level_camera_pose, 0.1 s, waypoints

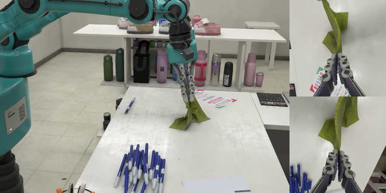R 134 364 986, 18 98 -3, 98 -18 -10, 2. L 150 362 1156, 12 93 -34, -97 18 14, 2. Camera 1402, 0 35 94, 100 -1 0
R534591497518598497598482490002 L537591539512593466403518514002

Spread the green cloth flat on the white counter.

R546574499546589494588454488002 L552573542539584462412546512003
